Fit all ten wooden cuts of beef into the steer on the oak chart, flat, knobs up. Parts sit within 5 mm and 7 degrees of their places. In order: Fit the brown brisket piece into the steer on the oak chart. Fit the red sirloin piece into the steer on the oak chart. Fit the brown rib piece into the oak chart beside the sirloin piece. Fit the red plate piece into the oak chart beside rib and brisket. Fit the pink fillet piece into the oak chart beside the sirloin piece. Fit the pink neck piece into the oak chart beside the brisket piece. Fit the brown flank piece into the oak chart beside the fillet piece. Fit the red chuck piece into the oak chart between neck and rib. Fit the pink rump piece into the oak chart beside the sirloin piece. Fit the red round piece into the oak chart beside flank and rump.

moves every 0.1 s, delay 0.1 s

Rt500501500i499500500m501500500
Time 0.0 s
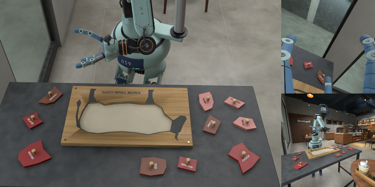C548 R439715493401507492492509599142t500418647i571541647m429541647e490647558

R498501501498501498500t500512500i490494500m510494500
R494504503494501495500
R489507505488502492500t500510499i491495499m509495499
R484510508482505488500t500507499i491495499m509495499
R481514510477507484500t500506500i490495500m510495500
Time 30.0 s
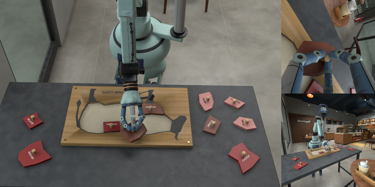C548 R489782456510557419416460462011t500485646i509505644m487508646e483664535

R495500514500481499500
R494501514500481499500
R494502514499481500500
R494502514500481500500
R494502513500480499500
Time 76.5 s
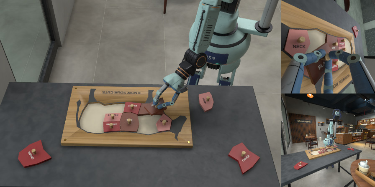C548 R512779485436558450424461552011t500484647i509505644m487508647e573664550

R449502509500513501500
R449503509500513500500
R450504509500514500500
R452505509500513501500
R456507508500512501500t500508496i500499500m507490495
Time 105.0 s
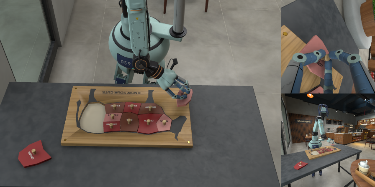C548 R541778499577561479505462408011t500485646i508505644m487508647e487658541

R454497487500519501500
R455498487500518500500
R454498486500518500500
R454499486500519501500
R455500487500519501500
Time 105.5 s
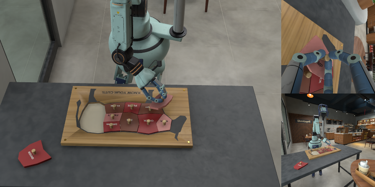C548 R518777491566561456476462411011t500485646i509505644m487508646e479656545

R455500487500519500500
R455500487500518500500
R455501486500518500500
R455501486500519500500
R455501486500519501500m506491496
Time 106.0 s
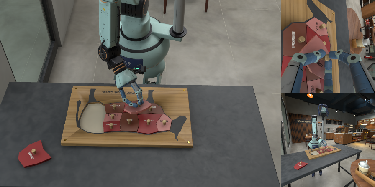C548 R490777483545561435444462426011t500485646i509505644m487508646e470655548

R455502486500519501500
R455503486500519500500
R455503486500519500500
R455504486500519501500
R456505485500518501500
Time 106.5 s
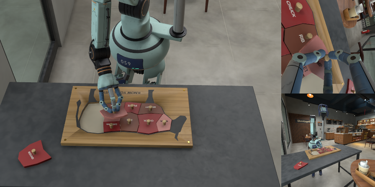C548 R467779476522561424424463447011t500484646i508505644m486508647e466657547

R459507486500517500500
R463510487499516500500
R470513490499513501500i499499500
R480515493500509501500
R490514496500505500500
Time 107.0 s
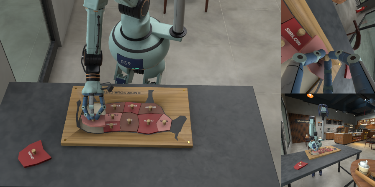C548 R446784469500561421412462470011t500484646i508505644m486508647e460662543

R497511498500502500500
R500506500
hold
hold
hold
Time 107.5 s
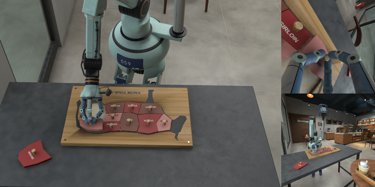C548 R444788469498561421412462473011t500484646i508505644m486508647e459666540

R500500500500500501500
R501501500499500502500
R501503500
R500505500
R500505500
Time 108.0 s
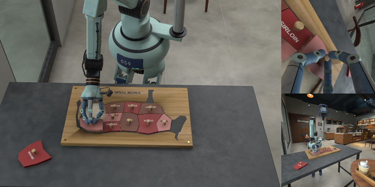C548 R445789469497560420412460473011t500484646i508505644m486508647e459667539

R500504500
R500504500
R500505500
R500504500
R500503500
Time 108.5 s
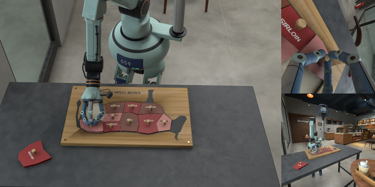C548 R445792469497560420412460473011t500484646i508505644m486508647e458669537

R500503500
R500503500
R500502500
Ri500499500
hold
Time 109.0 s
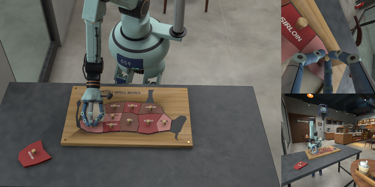C548 R445793469497560420412460473011t500484646i508505644m486508647e457670536

hold
Rt500504499i500500499m504496498
R500499500t500499500i499500500m501500500
Rt500498500i502501500m498501500
R500497500t500496500i504502501m496502500
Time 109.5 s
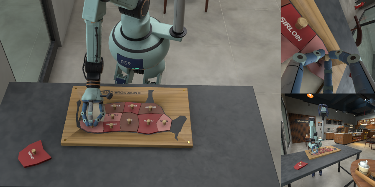C548 R445793469497560420412460473014t500483647i509505644m485509647e457670536

R500492500t500494499i508505501m494503499
R498487500t500495500i508505502
R491484496500498500500i507504501m498502500
R481484490500496500500
R469488483499493500500
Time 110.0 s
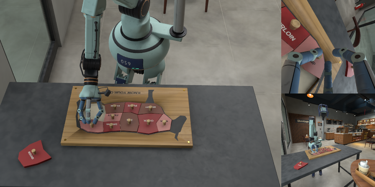C548 R442787467498560420413460472028t500477647i518510646m480511647e458666540

R460494479499490500500i501501501
R455498478500489499500i501501501
R454499477500489499500
R454499477499489500500
R455500478499489500500
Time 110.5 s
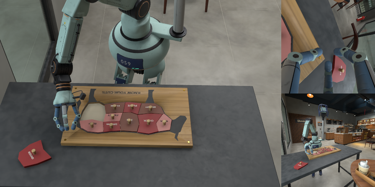C548 R420784455514559421419461456030t500477647i520511647m480512647e446673541

R455501478500490500500
R456501478500490500500
R459502479499490500500
R464504482499492500500
R471504485499494500500
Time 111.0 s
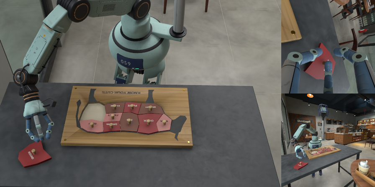C548 R397785443530559425429461441030t500477647i520511647m480512647e430693538

R478505488499495501500
R486506492499497501500
R492506496499499500500
hold
R499501499
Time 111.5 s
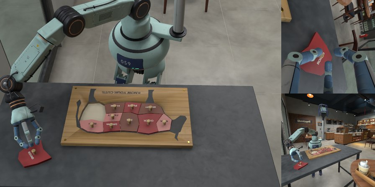C548 R388788439535558426433460437030t500477647i520511647m480512647e423710536

hold
hold
R502503497
R503507493
R503513493
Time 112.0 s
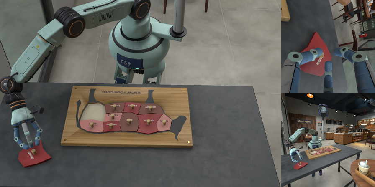C548 R389790437535558426433460437030t500477647i520511647m480512647e423712535

R502516495
R501514498
R500508499
R500505500
hold
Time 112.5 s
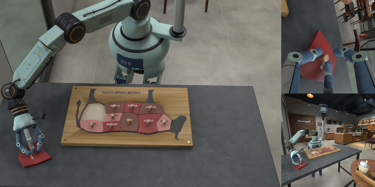C548 R389795436535558426433460437030t500477647i520511647m480512647e423717534

hold
hold
Rt500506500i495497500m504497500
hold
Rt500506500i495497500m505497500
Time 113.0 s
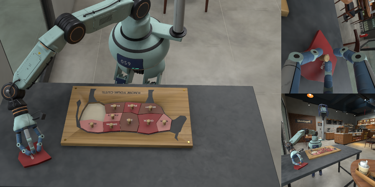C548 R389796436535558426433460437025t500480647i518510647m482511647e423717534

Rt500506500i495497500m505497500
Rt500501499i498499499m501499499
Rt500504498i495497497m505497497
Rt500506496i493496495m509494495
Rm508495496
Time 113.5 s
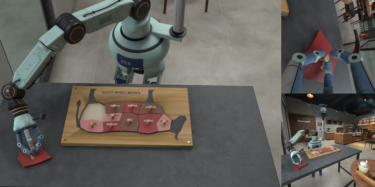C548 R389796436535558426433460437014t500484646i511507645m486509646e423717534

R500496500t500506497
R500489500i498499500m506494497
R502481502500502500500m506494496
R506474505500506500500m506493496
R511473508500511500500
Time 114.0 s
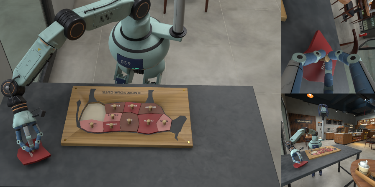C548 R389790436533558425431460439011t500485646i508505644m487509646e424713535

R515479512500515500500
R517485515500517500500
R518490515500518500500
R518493515500518500500
R518494515501518500500
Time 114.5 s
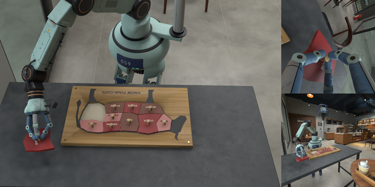C548 R398780444506557418415460466010t500485646i507505644m486509646e438682539

R518495514501518500500
R518496514500518500500
R517497514500518500500t500505498i498499498
R517497514500518500500
R518498514500519499500
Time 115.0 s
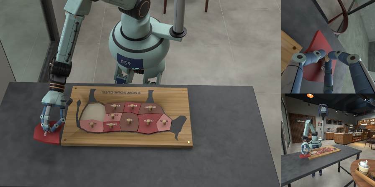C548 R406778452481558421409460493010t500485646i507504643m486508646e448671540

R517499514500519500500
R517499514500519500500i499499500m506493497
R517499514500519500500
R516499513500519500500
R516500513499519500500
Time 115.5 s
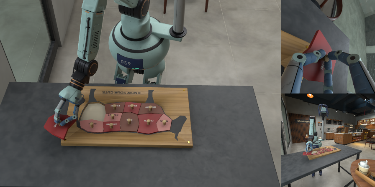C548 R415778460455558432412460524010t500484646i507504643m486508647e461665540

R517500513499519500500
R517500513500519501500
R516500513500519501500
R516501513500519500500
R516501513500519500500
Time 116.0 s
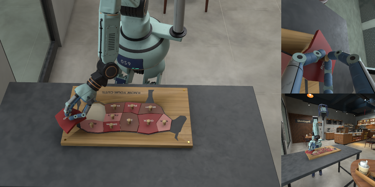C548 R424778469434558451425460553010t500484646i507504643m486508647e472663537

R516501512500520500500
R517501512500520501500t500506498m506493496
R517501512499519501500
R516502512499519500500
R516503512500519500500
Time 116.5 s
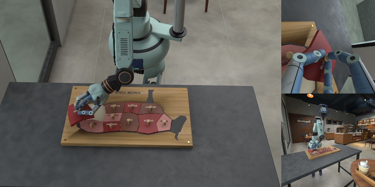C548 R433779477421557477448460576010t500484647i507504643m486508647e481665533

R516504513500519501500
R516504513500519501500
R515505512500518500500
R514507511500516500500
R512510509500514500500
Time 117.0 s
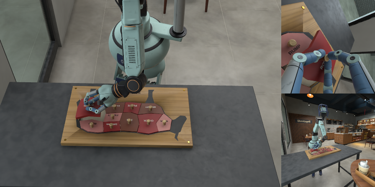C548 R442781485418557505477459588010t500484647i507504643m486508647e487670528

R509513507500511500500i501500500m507493495
R505514504500507500500
R502512502
R500508501
Ri498499499m506494496
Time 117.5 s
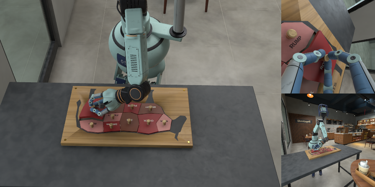C548 R445788488419557517490459591011t500484647i508504643m486507646e489677523

hold
Ri500500501m506493496
hold
R500501499501499501500
R500502498502497501500
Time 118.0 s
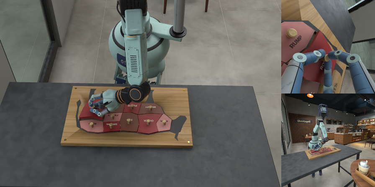C548 R445788488419557516490459591011t500484647i508504644m486507646e489678523

R500502499502497501500i499499499
R500501500501498500500
hold
hold
hold
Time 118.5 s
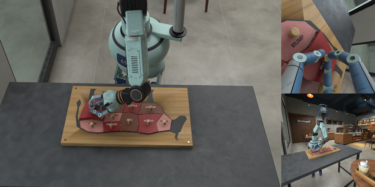C548 R445789488418556515487457589011t500484647i507504643m486507646e489678522

hold
R499501500500499500500
hold
R500501500i499499499m506494497
R501503500
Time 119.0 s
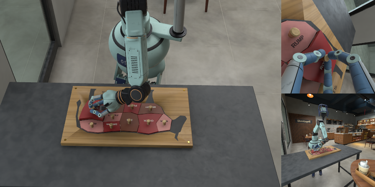C548 R445789488418556514486457589011t500484647i507504643m486507646e489678522

R501504500
R500504500
R500504500
R500504500
R500504500
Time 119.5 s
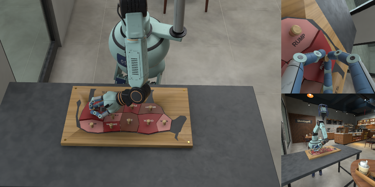C548 R445791488418556514486457589010t500485647i507503643m485508647e490680521

R500503500
R500502500
hold
hold
hold
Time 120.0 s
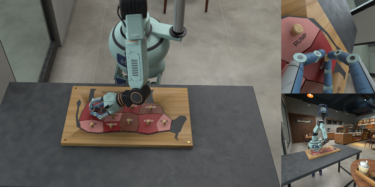C548 R445792488418556514486457589010t500485647i507503643m486508647e490681521

Rt500503499m504497498
R500499500t500501500m500500501
R500498500t500498500i502501500m498501500
R500497500t500496499i504502500m496502499
R500492501t500493499i508505502m494503499
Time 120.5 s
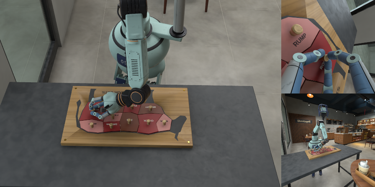C548 R445792488418556514486457589014t500482647i508504643m484509647e490680521

R500484501i509506503m496503500
R500473501t500497500i508505503m498501500
R501464502i505504502
R502455505i503502501
R504451511
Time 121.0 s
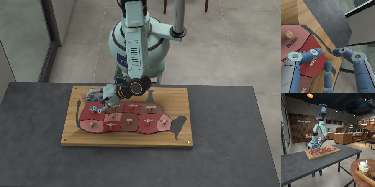C548 R445778488418556513485457589028t500477646i518510646m480511646e489672527

R508455522
R512463532i501501500
R515479538
R516493540
R514499535
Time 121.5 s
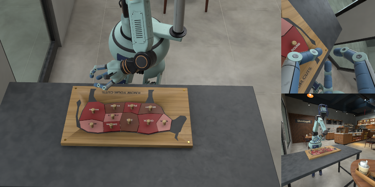C548 R451759504418556513485458589029t500477646i519511646m480511646e490655545

R511500528
R508501520501501500500
R505501512
R502500506
hold
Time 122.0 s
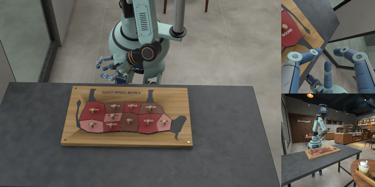C548 R456759516418556514486457589030t500477646i519511646m480511646e492651552

hold
hold
hold
hold
hold
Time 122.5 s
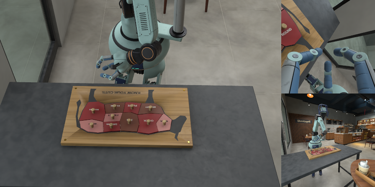C548 R456759516418556514486457589030t500477646i519511646m480511646e492651552

hold
hold
hold
hold
hold
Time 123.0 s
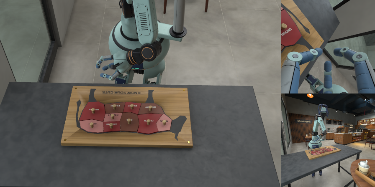C548 R456759516418556514486457589030t500477646i519511646m480511646e492651552

hold
hold
hold
hold
hold
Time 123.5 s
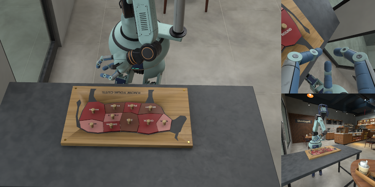C548 R456759516418556514486457589030t500477646i519511646m480511646e492651552

done
